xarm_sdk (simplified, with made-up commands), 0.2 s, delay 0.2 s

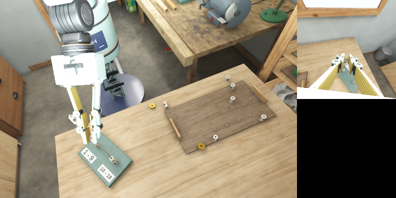R 796 -90 305, 62 -25 -75, -37 -93 0, 17. Camera 1100 46 805, -57 12 -81, 36 93 -12
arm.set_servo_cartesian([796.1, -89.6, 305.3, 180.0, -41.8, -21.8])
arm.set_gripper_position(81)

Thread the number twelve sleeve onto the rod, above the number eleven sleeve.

arm.set_servo_cartesian([795.9, -89.5, 239.1, 179.9, -41.9, -21.8])
arm.set_gripper_position(2)
